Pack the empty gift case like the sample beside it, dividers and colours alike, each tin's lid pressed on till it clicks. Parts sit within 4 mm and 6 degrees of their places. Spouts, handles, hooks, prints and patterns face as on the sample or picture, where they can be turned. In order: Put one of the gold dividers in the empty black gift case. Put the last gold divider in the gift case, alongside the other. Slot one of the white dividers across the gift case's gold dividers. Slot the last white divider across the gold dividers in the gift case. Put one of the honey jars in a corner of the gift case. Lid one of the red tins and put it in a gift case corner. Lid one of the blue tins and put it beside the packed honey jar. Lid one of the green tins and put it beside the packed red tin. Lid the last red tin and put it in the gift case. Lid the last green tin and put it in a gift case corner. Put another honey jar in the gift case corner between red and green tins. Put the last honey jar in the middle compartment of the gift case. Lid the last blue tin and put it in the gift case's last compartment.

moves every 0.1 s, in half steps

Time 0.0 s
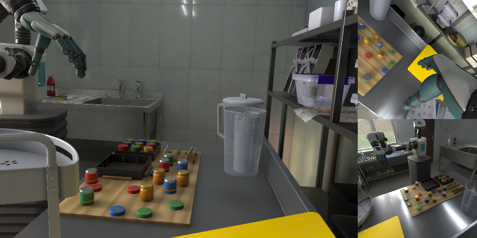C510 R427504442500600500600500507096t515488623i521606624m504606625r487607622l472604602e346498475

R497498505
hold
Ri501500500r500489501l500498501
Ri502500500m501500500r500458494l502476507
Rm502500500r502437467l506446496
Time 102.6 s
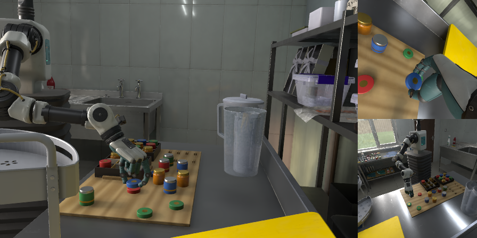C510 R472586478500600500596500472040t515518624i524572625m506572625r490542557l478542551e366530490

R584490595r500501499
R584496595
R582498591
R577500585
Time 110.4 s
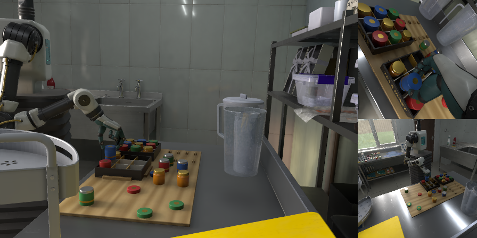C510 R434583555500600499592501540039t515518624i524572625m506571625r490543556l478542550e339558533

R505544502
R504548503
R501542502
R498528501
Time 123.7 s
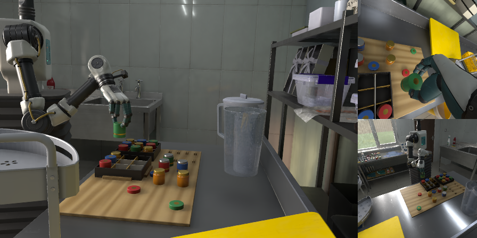C510 R449551530500600501575501434039t514518624i524571625m506572625r489543556l478542551e372557537

R488496566t500519497m500490497
R491498536500496500500
hold
hold
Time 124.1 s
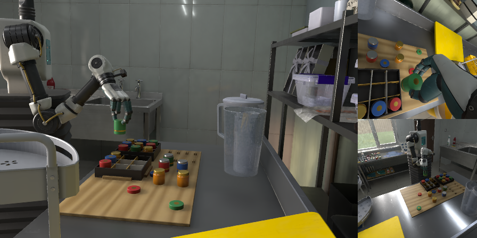C510 R448551538499600500578501437039t513518624i524571625m506572625r489543556l478542551e372558553

hold
hold
hold
hold
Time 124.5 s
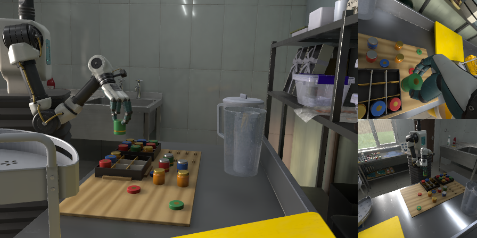C510 R448551538499600501578501437039t513518624i524571625m506572625r489543556l478542551e372558553

R500498504
R502500504
hold
hold
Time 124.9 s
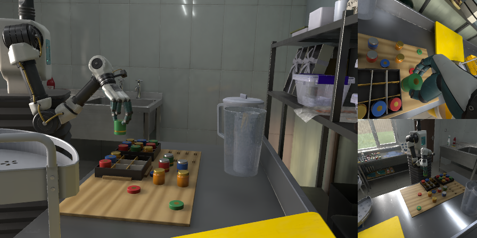C510 R448552538499600501578501437039t513518624i524571625m506572625r489543556l478542551e372558553

hold
R499500503
R499510503e499512498
R497524504e501528497
R497542504e501544497
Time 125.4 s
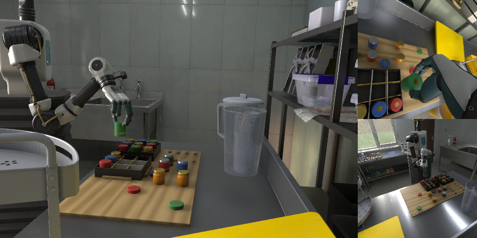C510 R448554538499600501578501437039t513518624i524571625m506572625r489543556l478542551e372560553

R499552503e497552495
R501554502e496552495
R498548501e500550496
R498544501e503550496
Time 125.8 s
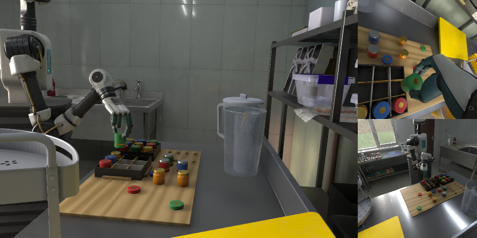C510 R448564538499600501578501437039t513518624i524571625m506572625r489543556l478542551e371570553

R499542503e505550497
R499542503e507548497
R499542503e505548496
R498542501e505548496
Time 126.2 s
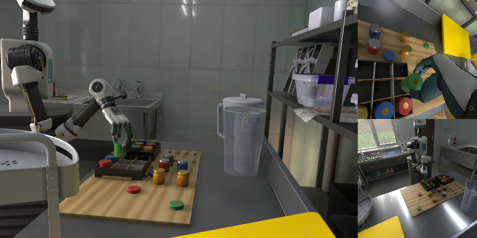C510 R448575538499600501578501437039t513518624i524571625m506572625r489543556l478542551e371580553

R498538501e507548497
R499530503e514546497
R499518503e515534499
R499504503
